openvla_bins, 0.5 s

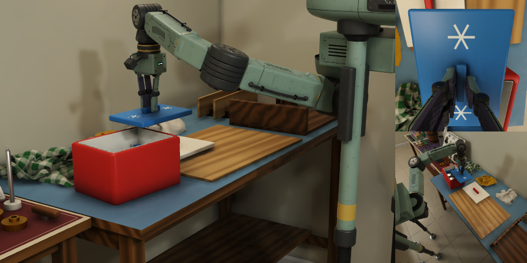R -131 -75 1848, 2 97 26, 75 16 -65, 14. Base. Camera 596, -2 -97 -25

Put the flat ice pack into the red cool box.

89 155 56 128 134 130 19 128 128 128
